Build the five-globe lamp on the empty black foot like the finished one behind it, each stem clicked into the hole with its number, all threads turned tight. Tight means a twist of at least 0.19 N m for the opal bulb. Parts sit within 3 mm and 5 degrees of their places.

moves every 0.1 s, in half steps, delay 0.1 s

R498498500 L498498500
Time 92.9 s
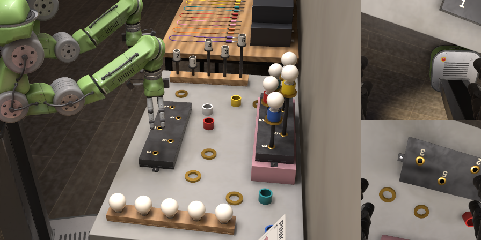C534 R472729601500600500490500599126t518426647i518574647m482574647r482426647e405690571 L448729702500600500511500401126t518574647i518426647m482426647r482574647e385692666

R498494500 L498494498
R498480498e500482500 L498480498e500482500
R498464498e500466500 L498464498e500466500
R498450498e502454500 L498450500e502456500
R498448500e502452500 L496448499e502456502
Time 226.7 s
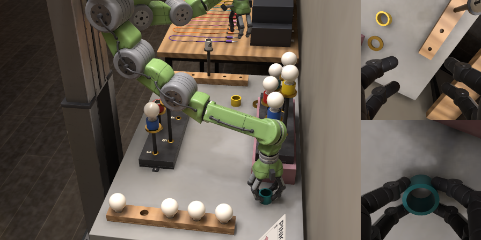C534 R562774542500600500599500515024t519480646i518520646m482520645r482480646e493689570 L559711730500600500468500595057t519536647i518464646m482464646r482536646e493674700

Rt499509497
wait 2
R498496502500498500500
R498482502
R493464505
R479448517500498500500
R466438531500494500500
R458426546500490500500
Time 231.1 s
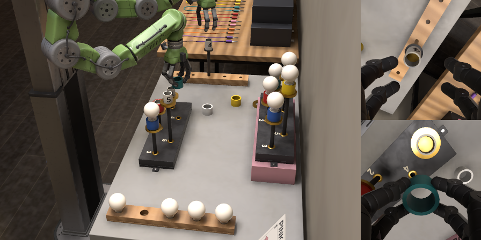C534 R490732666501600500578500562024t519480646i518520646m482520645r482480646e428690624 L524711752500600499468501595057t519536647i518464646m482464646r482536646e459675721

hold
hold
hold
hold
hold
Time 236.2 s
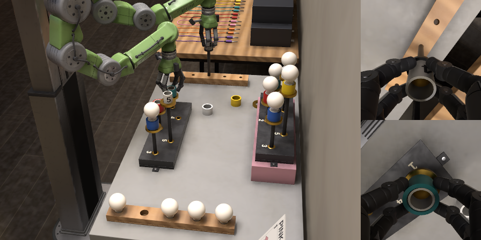C534 R483749679500600500578500563030t519477646i518523646m482523646r482477646e426698628 L526733747500600500468500595011t519513646i518486646m482486646r482514646e456686720

R510462490t499487500i500512500m500513500r500487500 Lt500484492i500523489m500523489r500478489
R527462472500498500500 Lt500488495i500518492m500518492r500483492
R545458453500496500500 Li500516493r500483493
R554456434500496500500t500499501m500502501
R554458420500496500500i500501501
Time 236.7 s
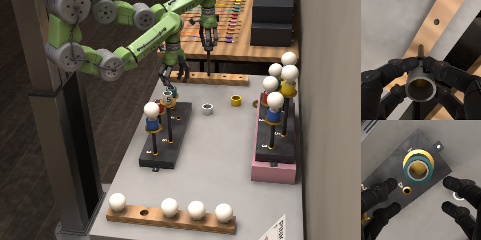C534 R490737673500600500577500564056t518463646i518536646m482536646r482464646e429693628 L526732747500600500468500595004t519510645i518489645m482488645r482512645e456686720

R550462411500496500500
R544466406498494500500 L496494497
R537472401498494500500 L496478497
R532476398498494500500 L496460499
R526482395498494500500 L498450500
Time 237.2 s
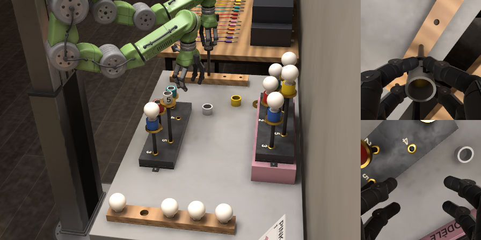C534 R503728650500600501574500567058t518463647i518537647m482537647r482463646e434687622 L526731747500600500467500595004t519510645i518489645m482488645r482512646e456685720

R521486392498494500500 L499452494
R515492389498492500500 L502460476t499488494i500519491m500519491r500481491
R509496390498492500500e501488472 L506470454t499486494i500521490m500519491r500480490
R503500389500492500500e497490471 L510476427t499486493i500521489m500520490r500479489e504488478
R499502388498492500500e497490471 L510478406m500519491r500480490e504500487
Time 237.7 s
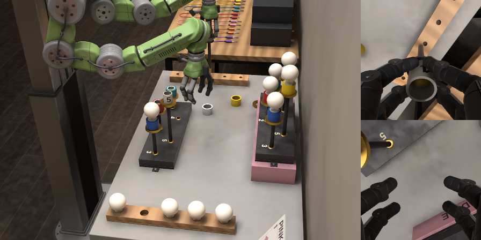C534 R509725620499600501569500572058t518463647i518537647m482537647r482463646e435683614 L527720742500600500468500595004t520509645i518490645m482490645r482511645e456678719

R495508390498494500500 L506482395t499488494i500519491
R490510391498494500500 L502484391
R486512390498492498500 L494488391m500517491r500481491
R482514391498492498500 L488492392
R477518395498492500500 L482496393
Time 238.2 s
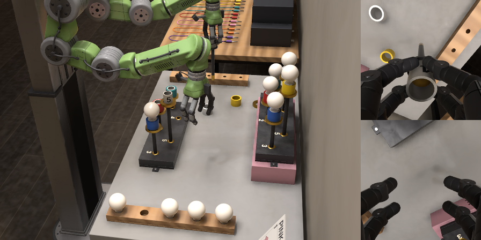C534 R508727590500600501564500577058t518463647i518537647m482537647r482463646e434682606 L529716715500600501468499595003t520509645i518490645m482490645r482511645e455676710

R475522396498494500500 L475498394t498489495i500518492m500516492r500482492e486500473
R473526398498494500500e501500470 L465500397e486510475
R471528398498492500500 L458504402e481508479
R466528401498494500500 L449506406e475508481
R464532403498494500500e501506482 L440508411i500517492r500483492e472510485
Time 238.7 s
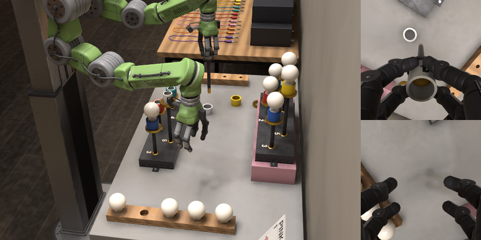C534 R501734562500600501558499581058t518463647i518537647m482537647r482463646e434682598 L522716686500600501467499595004t520509646i518490646m482490645r482511645e450677703

R461534406498494500500e502504464 L431508417t499490495m500515493
R459534408498494500500 L423508426i500516492r500484493
R456540411498496500500 L418512435
R456542415498496500500 L416512445
R458542426498496500500 L426512459
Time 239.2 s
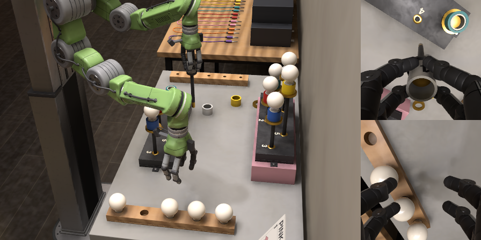C534 R492743538500600501554499584058t518463647i518537647m482537647r482463646e434684587 L505718666501600501468500595004t520509646i518489645m482490645r482511645e439679702

R463538441 L442512474
R476532463498498500500 L464516488
R487522484 L484518497
R495512495 L493512503500500502500
L497502504
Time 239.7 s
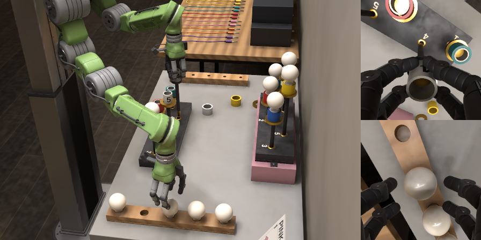C534 R483754521500600501552499586058t518463647i518537647m482537647r482463646e434686580 L490723657501600500467500595004t520509646i518490645m482490645r482511645e432680705

hold
R497498504
hold
hold
L499500504
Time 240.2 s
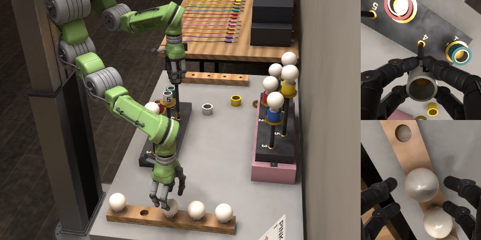C534 R483754521500600500552500586058t518463647i518537647m482537647r482463646e434686580 L490723657500600500467500595004t520509646i518490645m482490645r482511645e432680705

R499498504
L499500504
hold
L497498504
hold
L497500504
L497502504
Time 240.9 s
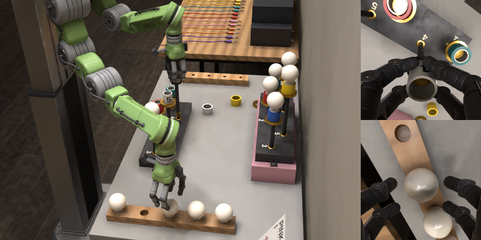C534 R483754521500600500552500586058t518463647i518537647m482537647r482463646e434686581 L490723657500600500467500595004t520509646i518490645m482490645r482511645e432680705

Re500498500 L495504503e500512500
L497506504e502514498
Re500500500 L498506502e502512498
L498504502
hold
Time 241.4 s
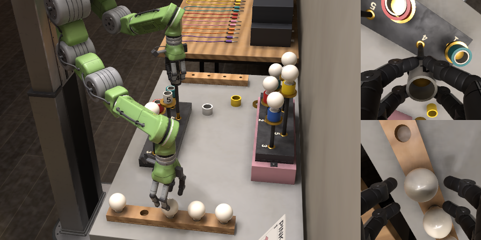C534 R483755521500600500552500586058t518463647i518537647m482537647r482463646e434686581 L490725657500600500467500595004t520509646i518490645m482490645r482511645e432683705

L500500502
L500504502
L499508504t498489495r500483492
L497508504
L498508502
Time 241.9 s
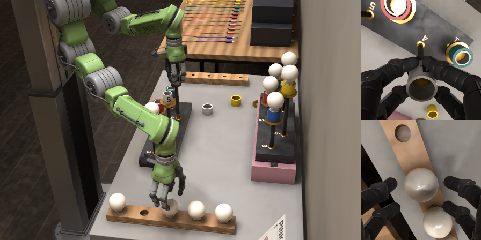C534 R483754521500600500552500586058t518463647i518537647m482537647r482463646e434686581 L490726657500600500467500595004t520509646i518490645m482490645r482511645e432684705

L498506502
hold
hold
hold
R499504504t500498500i500502500m500502500r500498501e502490498 L497510504
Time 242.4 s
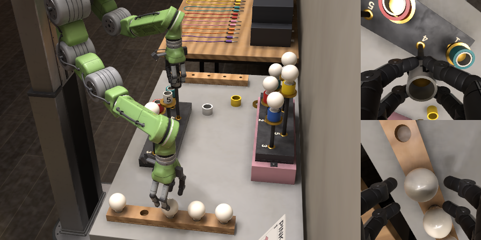C534 R483754521500600500552500586058t518463647i518537647m482537647r482463646e434686581 L490728657500600500467500595004t520509646i518489645m482490645r482511645e432684705

R499514504 L499520504
R500524502 L500526502
R500530502r500499500 L498528502
R498526502 L498528502
R498522502 L495534505
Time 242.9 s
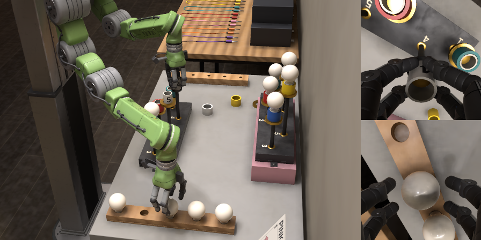C534 R483760521500600501552500586061t518461647i518538647m482539647r482461647e434686580 L490732657501600500467501595003t520509645i518490645m482490645r482511645e432686706

R500514502 L495536507t499488494i500520491m500519491r500481491
R502508502 Lt499487494i500522490m500521490r500479490
L495524507t498487494
R504500501 L495512507t498487494i500522490m500521490
L493504505
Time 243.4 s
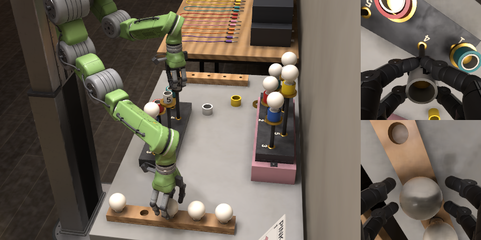C534 R483764521500600500552500586061t518461647i518538647m482539647r482461647e434688580 L490733657501600499468501595000t521506644i518490644m482491644r482511645e432687705

L493496505r500478489
L493494505
L493494505t498490494i500520490m500519491r500480490
Lt498491495i500518491m500517492r500481491
Lt498492496i500517492m500516493r500483493
Lt498493496i500516493m500515493r500484493
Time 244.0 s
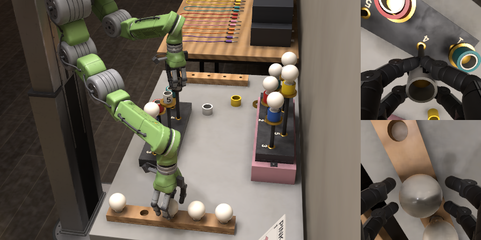C534 R483764521500600500552500586061t518461647i518538647m482539647r482461647e434688580 L490732657500600500467500595000t521506644i518490645m482490645r482511645e431686706

Li500515493m500514493r500485493
Lt498494497i500514494m500513494r500486494
Li500513494
Rt500506500i500494500m500494500r500506500 Lt499497498i500511495m500510496r500489495
Rt500511500i500489500m500489500r500511500 L495496505500502502500t499506500i500500499m500499499r500500499
Rt500512500i500488500m500488500r500512500 Lt499516502i500488501m500487501r500512501
Ri500489500m500489500r500512500 Lt499519502i500484501m500483502r500516501
Rt500505499i500494499m500494499r500506499 Lt498516502i500483501m500483502r500517502
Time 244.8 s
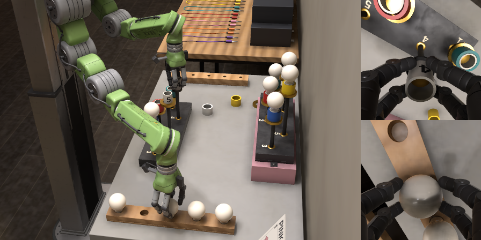C534 R483763521500600500552500586041t518472647i518529647m482529647r482471647e434688580 L490732657500600500468500595017t520517646i518484646m482484645r482516646e432686706

Rt500507498i500490497m500490497r500509497 L498500502t499507501i500490501m500490501r500509501
Rt500510497i500486496m500486496r500513496 L500488500t499502500i500497500m500497500r500503500
Ri500487496m500487496 L500468502
L498454502m500501500e507484495
L497446504e509486493
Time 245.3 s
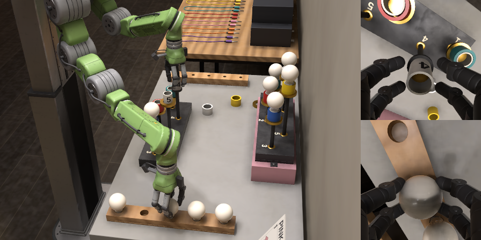C534 R483764521500600500552500586036t518474646i518526646m482526646r482473646e434688580 L490727657500600500468500595039t518527647i518472647m482472647r482528647e432684705

L509452508e514486490
L526464513
L551484523
L577500535
R500488502 L592516546
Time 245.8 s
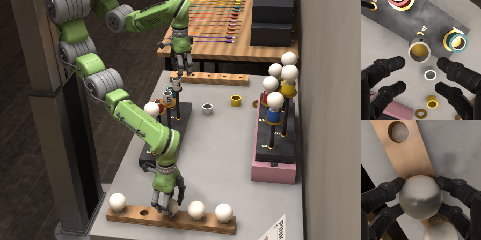C534 R483763521500600500552500586036t518474646i518526646m482526646r482473646e434687580 L498718661499600500468500595039t518527647i518472646m482472647r482528647e437681703

R500468502 L591532550
R497454504 L586544553e550520494
R497452504 L582552553e549520498
R502452513500494500500 L580558554
R511456528500482500500 L576564552
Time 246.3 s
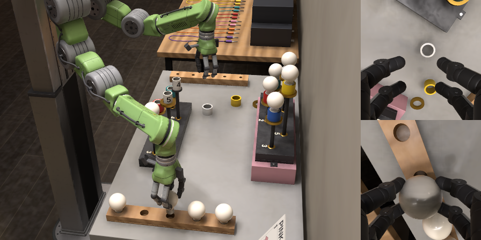C534 R483754521500600500551500586036t518474646i518526646m482526646r482473646e434685581 L522729674498600500468499595039t518527647i518472646m482472647r482528647e451684700

R522454548500468500500 L574566551
R531450568502454502500 L572570551501498496500
R533446581500442502500 L570574551
R534446587500432500500 L567576548
R533448591502424500500 L559578545
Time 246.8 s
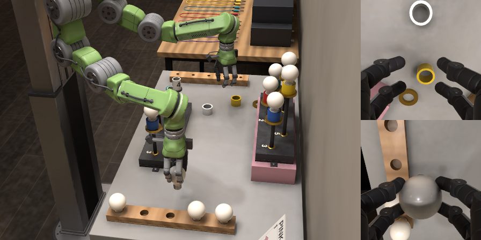C534 R490741538500600499513501599036t518474646i518526646m482526646r482473646e433682589 L542748687498600500467499594039t518527647i518472646m482473647r482528647e466690701

R531450591502418500500 L552576537
R529452590502414500500e501488531 L538568527e526500504
R527456592502410500500 L520554516e520506503
R525458593502406500500 L505536505
R522458597502402500500 L500516502
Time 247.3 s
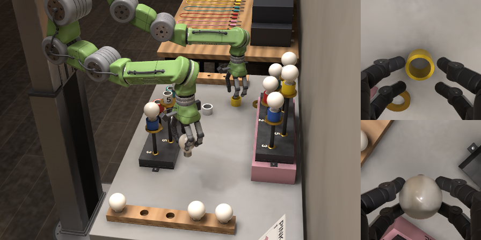C534 R499728562500600499439501579036t518474646i518526646m482526646r482473646e432677598 L553766694499600500467499594039t518527647i518472646m482473647r482528647e477691703

R520460599502400500500
R518464598500398500500
R515466600500398500500
R509468599502398500500
R505470600502398500500 L498498500
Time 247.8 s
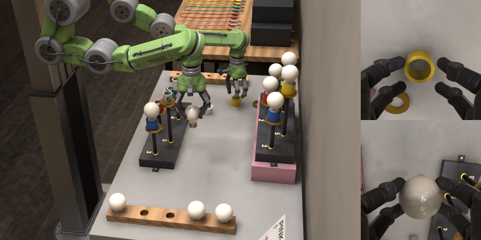C534 R504718589500600499400500496036t518474646i518526646m482526646r482473646e431674606 L553767694500600500467500595039t518527647i518472646m482473647r482528647e477692703

R499474603502398500500
R492478604502400500500
R484480603502402500500
R475486599500406500500
R463492597500410500500
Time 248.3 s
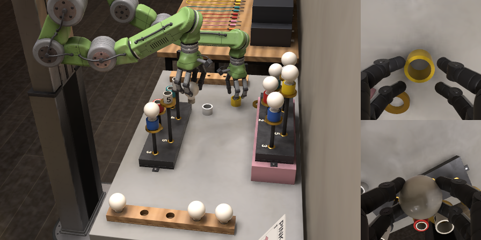C534 R503712617501600499444500417036t518474646i518526646m482526646r482473646e430675613 L553767694500600500467500595039t518527647i518472646m482473647r482528647e477692703

R448498591502414502500
R434506580502418502500
R422516564502426500500
R409522545502432500500
R410528527502442502500
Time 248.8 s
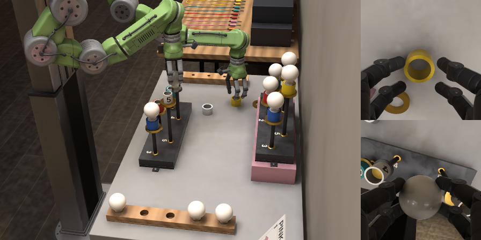C534 R486714639501600499517499401036t518474646i518526646m482526646r482473646e420679616 L553767694500600500467500595039t518527647i518472646m482473647r482528647e477692703

R423534511502454502500
R445536501500468502500
R470534497500482502500
R488526498
R496512499502498500500
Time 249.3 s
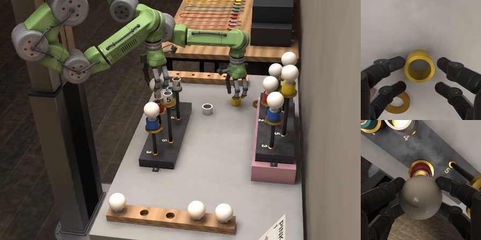C534 R471722641500600500548500412036t518474646i518526646m482526646r482473646e405684611 L553767694500600500467500595039t518527647i518472646m482473647r482528647e477692703

hold
R498500500500500500500
hold
hold
R498498500
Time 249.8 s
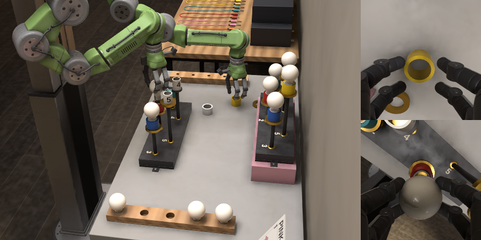C534 R472723641500600500548500413036t518474646i518526646m482526646r482473646e405686611 L553767694500600500467500595039t518527647i518472646m482473647r482528647e477692703

hold
L498498498
L498498498
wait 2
R498500498
R496504497
R496510497
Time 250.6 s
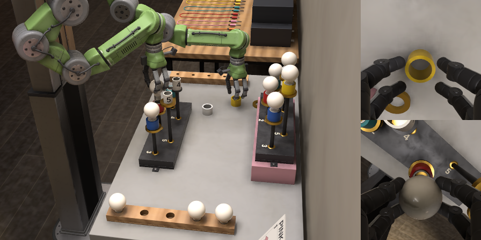C534 R472724641500600500548500412036t518474646i518526646m482526646r482473646e405685611 L553767694500600500467500595039t518527647i518472646m482473647r482528647e477692703

R498514500
R498514500e498500500
R498512500
R498512500
R498514500t500509497i501489497m501489497r501512497
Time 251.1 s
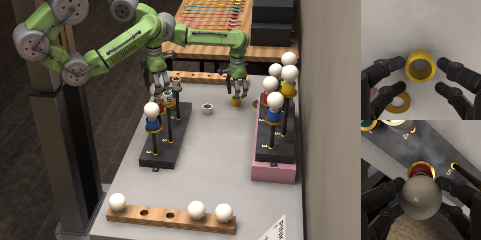C534 R471727640500600500548500412036t518474646i518526646m482526646r482473646e404686610 L553767694500600500467500595039t518527647i518472646m482473647r482528647e478691703

R498512500
R498508500
R498502500
hold
hold
R498502500500528500500
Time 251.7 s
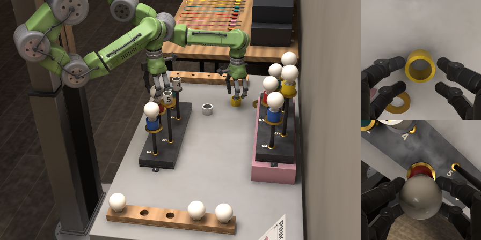C534 R472729641500600500548500413036t519474646i518526646m482526646r482473646e404688610 L553767694500600500467500595039t518527647i518472646m482473647r482528647e478691703

R498502500500558500500
R498502500500584500500
R498502500500602500500e504508501
R498502500500610500500e500502500
R496502499500610500500e500502500
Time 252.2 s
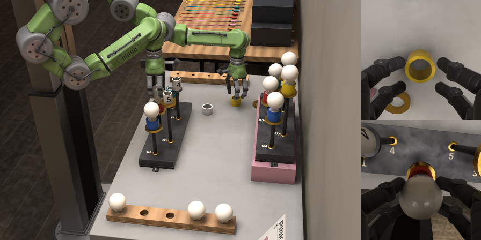C534 R472729641500600500482500402036t519474646i518526646m482526646r482473646e404690611 L553767694500600500467500595039t518527647i518472646m482473647r482528647e478691703

R498502500500610500500e502504500
R498502500500610500500e502502500
R498502500500610500500e502500500
R498502500500610500500e502500500
R498502500500610500500e500500500
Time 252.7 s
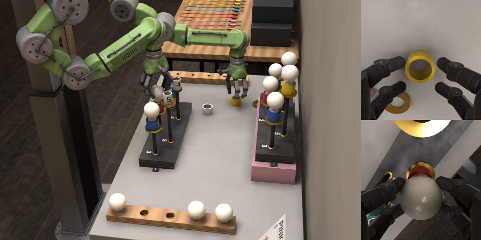C534 R472730641500600500407500464036t519474646i518526646m482526646r482474646e404690611 L553767694500600500467500595039t518527647i518472646m482473647r482528647e478691703

R498502500500610500500
R498502500500610500500e502502500
R498502500500610500500e500496500 Le500506500
R498502500500610500500e500498500
R498502500500610500500e502500500
